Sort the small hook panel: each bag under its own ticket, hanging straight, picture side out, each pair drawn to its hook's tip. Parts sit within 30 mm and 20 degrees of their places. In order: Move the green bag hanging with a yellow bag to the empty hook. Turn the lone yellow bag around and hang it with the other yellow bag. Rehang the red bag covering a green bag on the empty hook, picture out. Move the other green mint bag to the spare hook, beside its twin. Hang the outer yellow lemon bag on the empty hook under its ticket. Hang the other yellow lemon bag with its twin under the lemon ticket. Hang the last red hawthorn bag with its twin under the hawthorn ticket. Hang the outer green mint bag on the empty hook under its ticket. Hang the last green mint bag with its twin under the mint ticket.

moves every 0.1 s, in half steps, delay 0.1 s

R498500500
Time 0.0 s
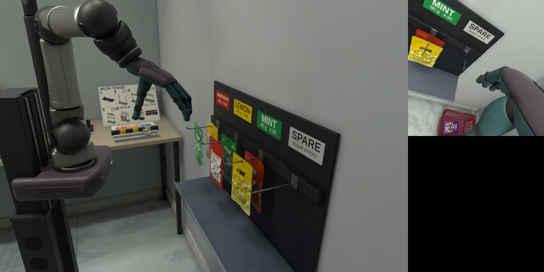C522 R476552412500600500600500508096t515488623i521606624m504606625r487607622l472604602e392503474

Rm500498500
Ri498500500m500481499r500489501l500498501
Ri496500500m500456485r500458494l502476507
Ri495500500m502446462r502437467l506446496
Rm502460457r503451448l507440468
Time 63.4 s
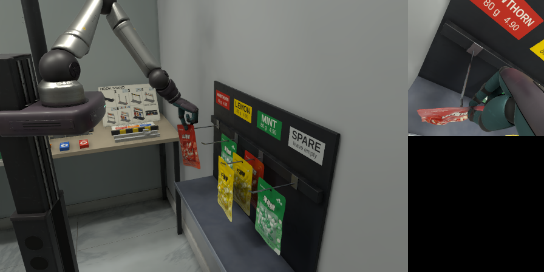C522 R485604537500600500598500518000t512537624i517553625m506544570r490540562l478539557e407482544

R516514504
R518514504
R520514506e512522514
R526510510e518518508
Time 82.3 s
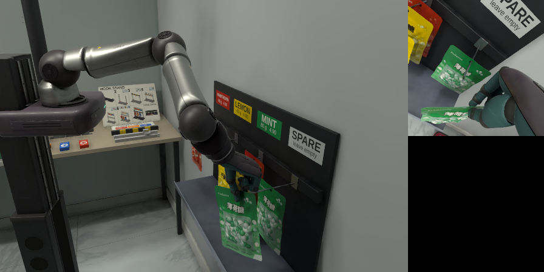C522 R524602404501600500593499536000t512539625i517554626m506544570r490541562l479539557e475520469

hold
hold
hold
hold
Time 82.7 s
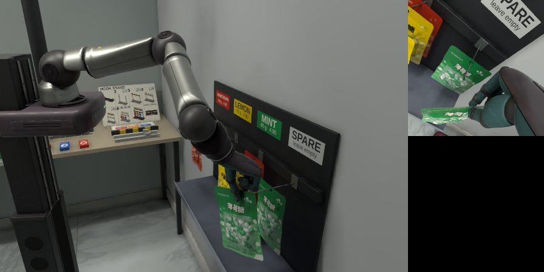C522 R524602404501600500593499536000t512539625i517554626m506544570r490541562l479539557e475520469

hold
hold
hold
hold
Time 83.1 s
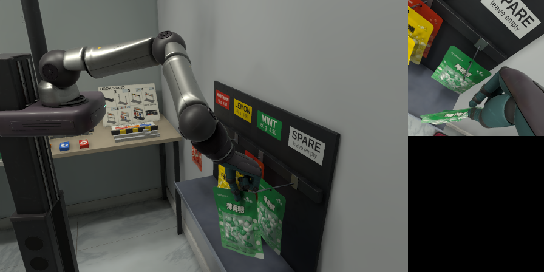C522 R524602404501600500593499536000t512539625i517554626m506544570r490541562l479539557e475520469

hold
hold
hold
hold
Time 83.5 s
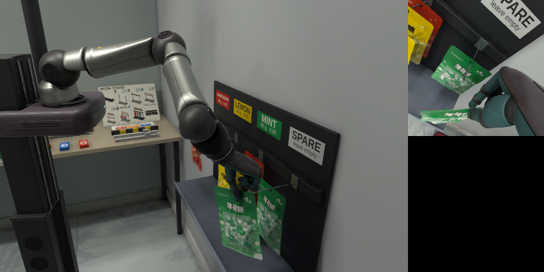C522 R524602404501600500593499536000t512538625i517553626m506544570r490541562l479539557e475520469

hold
hold
hold
hold
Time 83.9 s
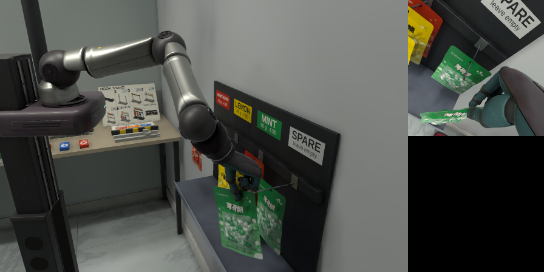C522 R524602404501600500593499536000t514539625i517553626m506544570r490541562l479539557e475520469

hold
R498498500502500502500
R498498500506500504500
R498498498514500506500
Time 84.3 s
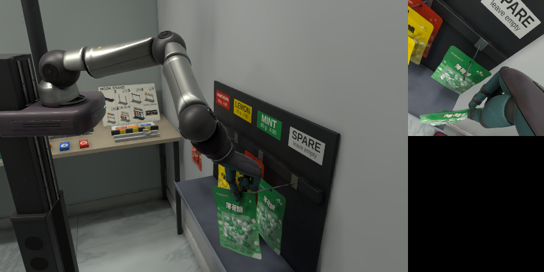C522 R524602404500600501593499536000t513538626i517552626m506544570r490541562l479539557e475520469

R498498496520500508500
R498498492528500512500
R498498492534500513500
R496498492536500515500
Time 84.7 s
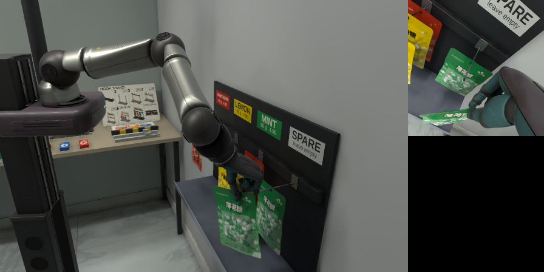C522 R524602404495599512593500536000t513538626i517552626m506544570r490541562l479539557e474522461

R496498492538500513500
R496500492534500513500
R496498494528500510500
R496498496520500508500
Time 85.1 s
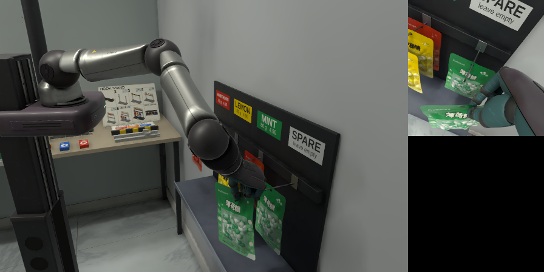C522 R523602403488595530593500536000t514539625i517552626m506544570r490541562l479539557e472525451

R498498498514500506500
R498498500
hold
hold
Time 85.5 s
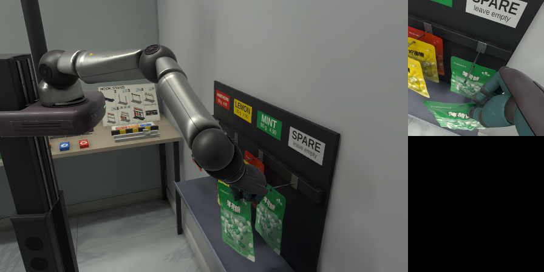C522 R523602403484591539593500536000t514540625i517553626m506544570r490541562l479539557e470528445

hold
hold
hold
hold
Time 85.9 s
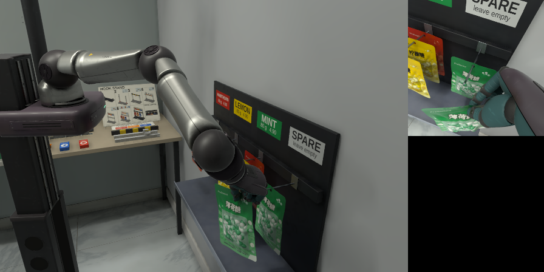C522 R523602403484591539593500536000t514540625i517553626m506544570r490541562l479539557e470528445

hold
hold
hold
hold
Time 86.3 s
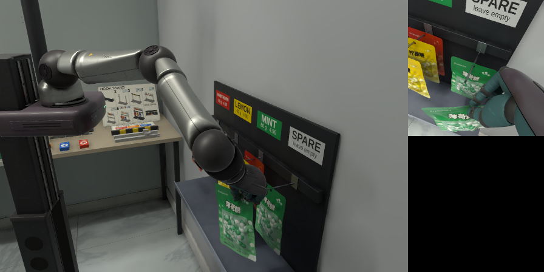C522 R523602403484591539593500536000t515540625i517553626m506544570r490541562l479539557e470528445

hold
R506500510500504500500
R516502518500508500500
R532504531500516500500
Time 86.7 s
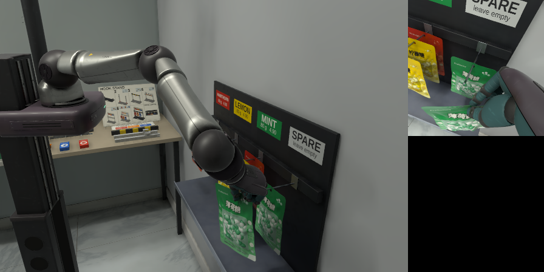C522 R523602403485591539594500535000t515540625i517554626m506544570r490541562l479539557e471528445

R541506539500520500500
R543506539500520500500
R537508535500518500500
R528510526
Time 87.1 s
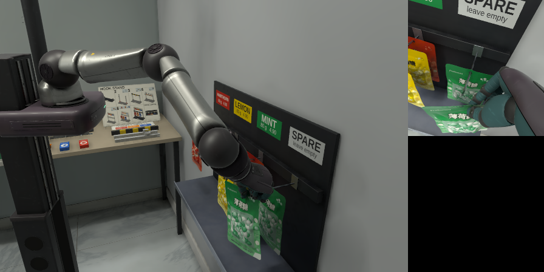C522 R529603408488591541596501527000t515540625i517554626m506544570r490541562l479539557e472527450

R520512518
R516514512
R514514510
R516516510
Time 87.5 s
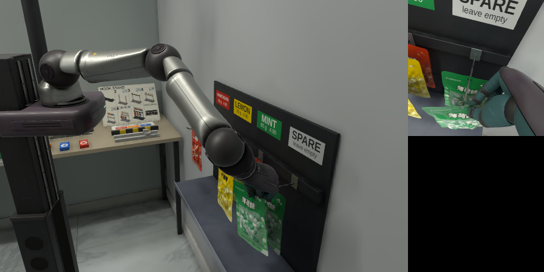C522 R534605412490591541598501522000t515540625i517553626m506544570r490541562l479539557e473528453

R516516510
R520512510
R520508510
R516504508
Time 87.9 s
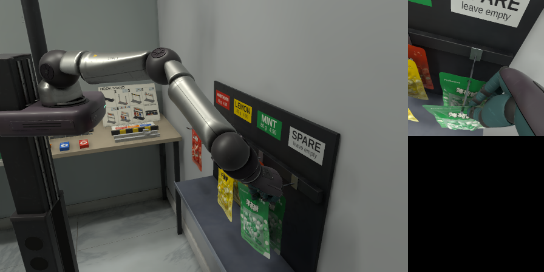C522 R537608413490591541598501522000t514539625i517552626m506544570r490541562l479539557e473531452

hold
hold
R498498502
hold
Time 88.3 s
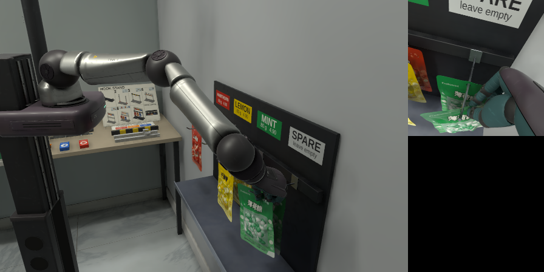C522 R539609414490591541598501522000t514540625i517553626m506544570r490541562l479539557e473531452

hold
hold
hold
hold
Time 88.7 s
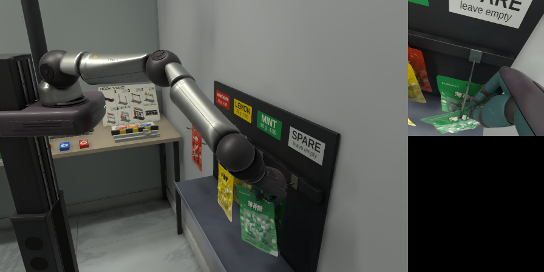C522 R539609414490591541598501522000t514539625i517552626m506544570r490541562l479539557e473531452

hold
hold
hold
hold
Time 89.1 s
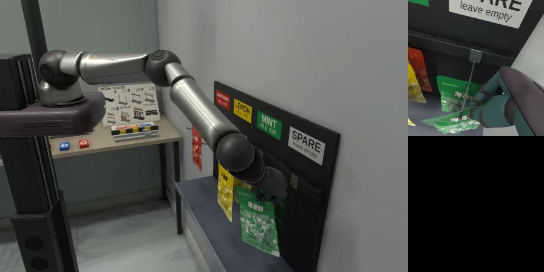C522 R539609414490591541598501522000t512538625i517551625m506544570r490541562l479539557e473531452

hold
hold
hold
hold
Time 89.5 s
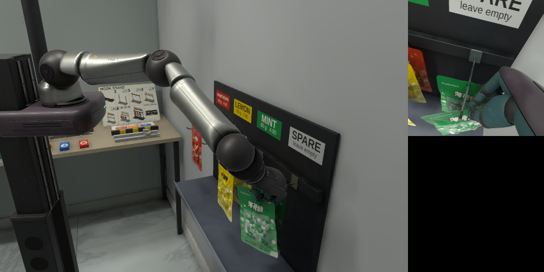C522 R539609414490591541598501522000t511538625i517551625m506544570r490541562l479539557e473531452

hold
hold
hold
hold
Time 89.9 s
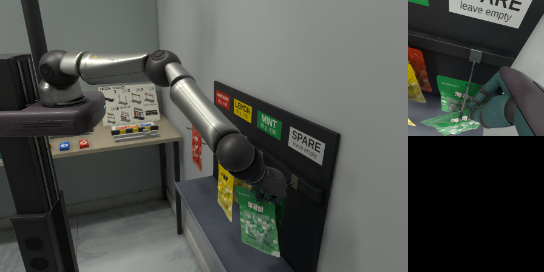C522 R539609414490591541598501522000t511538625i517551625m506544570r490541562l479539557e473531452

hold
hold
hold
hold
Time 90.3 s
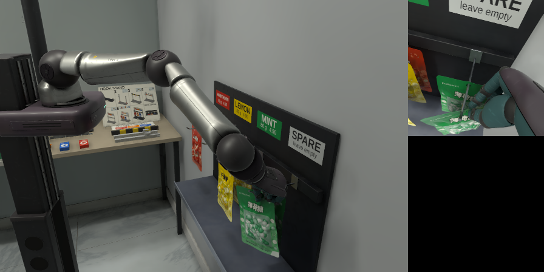C522 R539609414490591541598501522000t511538625i517551625m506544570r490541562l479539557e473531452

hold
hold
hold
hold
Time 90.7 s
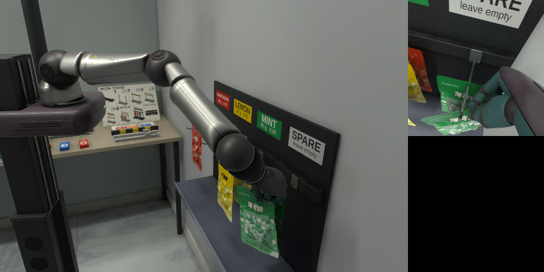C522 R539609414490591541598501522000t511538625i517551625m506544570r490541562l479539557e473531452

hold
hold
hold
hold
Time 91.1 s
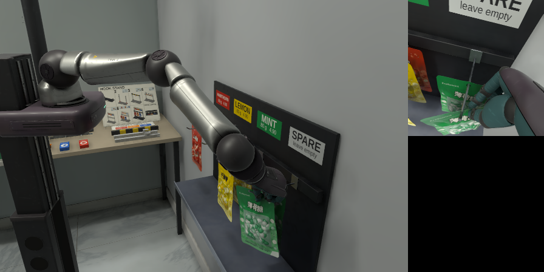C522 R539609414490591541598501522000t511538625i517551625m506544570r490541562l479539557e473531452

hold
hold
hold
hold
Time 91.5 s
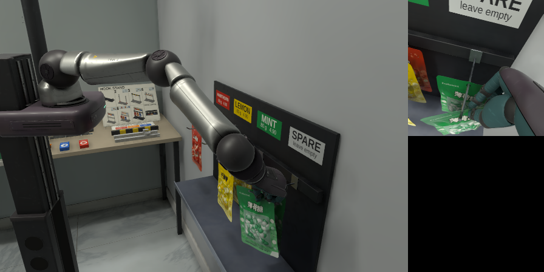C522 R539609414490591541598501522000t511538625i517551625m506544570r490541562l479539557e473531452

hold
hold
hold
hold
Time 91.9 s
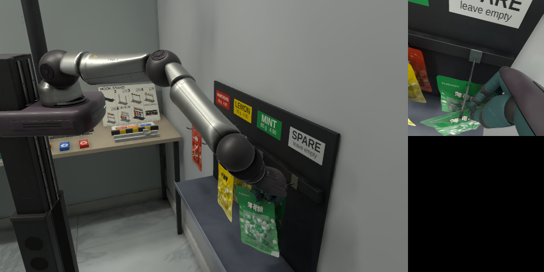C522 R539609414490591541598501522000t511538625i517551625m506544570r490541562l479539557e473531452

hold
hold
hold
hold
hold
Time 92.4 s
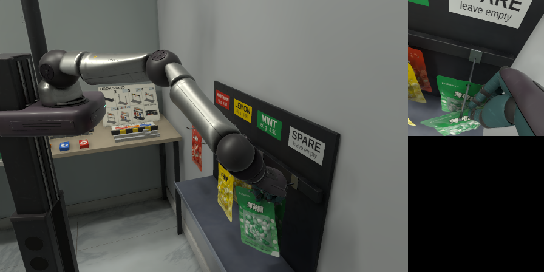C522 R539609414490591541598501522000t511538625i517551625m506544570r490541562l479539557e473531452

hold
hold
hold
hold
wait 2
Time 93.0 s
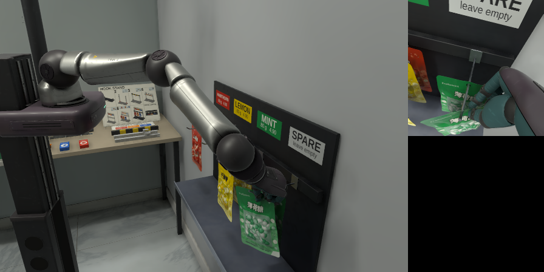C522 R539609414490591541598501522000t511538625i517551625m506544570r490541562l479539557e473531452

R496498502496500498500
R496498502492500498500
R496498502484502496500
R496498504480502494500
R496498504476502494500e511486554
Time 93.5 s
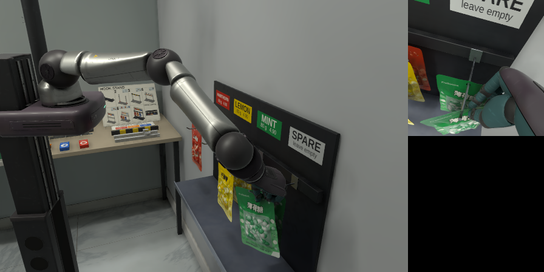C522 R539609414491592538598500522000t511538625i517551625m506544570r490541562l479539557e474530454

R496498504476502494500
R496498504476502494500
R496498504476502494500
R496498504476500494500
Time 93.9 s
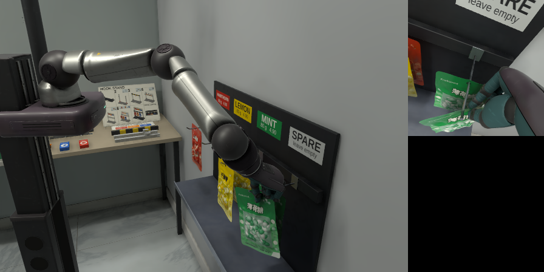C522 R539609414495597524598500520000t512537626i517551625m506544570r490541562l479539557e475527464

R494500504474500494500
R494500504474500494500
R494500504476502494500
R494500502478502496500
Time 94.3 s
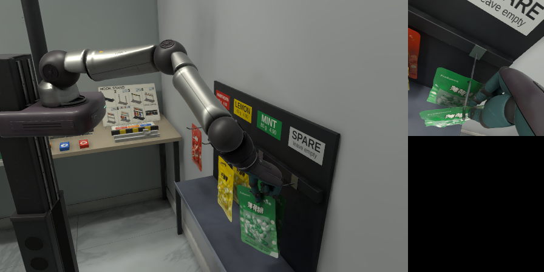C522 R539609414498599513598500520000t512539625i517554626m506544570r490541562l479539557e476526470

R496500502480502496500
Rt503503499i500496499m500500501r500500501
R498498502492500498500t503498499i499502499m500500503r500500502l500500502
R498496500t505495499i499506499m500500504r500499503
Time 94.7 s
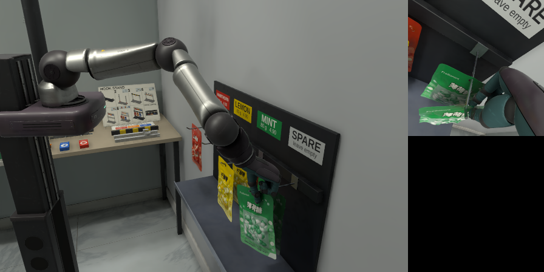C522 R538610414500600501598500519000t510539625i517553626m506544570r490541562l479539557e476525477

Rt503494500i499509500r500500502
R496496500t501495500i499507499r500500502l500500502
R496496500t500498500l500500501
Ri500501500
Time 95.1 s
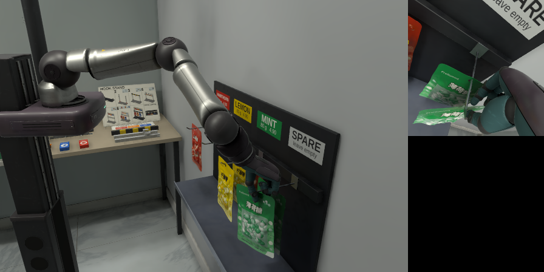C522 R538610413500600500598500519003t515534624i516560626m506544574r490540565l479539559e476524478

R498494500
R498486500i500499500
R498474500t500497500i500503500
R496456500500498496500
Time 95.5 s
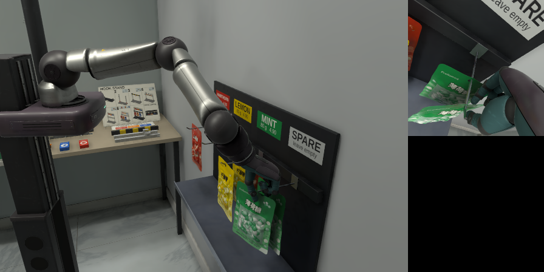C522 R538609413500600500598500519004t515533624i516560625m506544574r490540566l479539560e476524478

R494444500502496492500e496474504
R492446498504490484500
R490454498508484476500
R484464500510478468500
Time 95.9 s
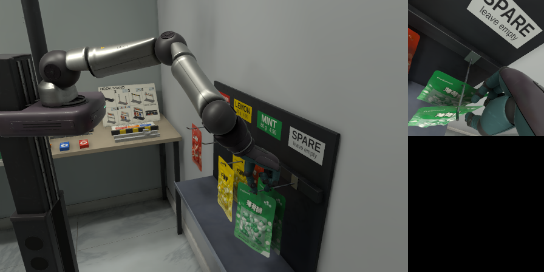C522 R538601413504600501598496521008t515531624i516563625m506544574r490540566l479539560e475520478

R480468512511476462500
R469476546509480466500
R459484587510486472500
R452490619506492480500e487460580
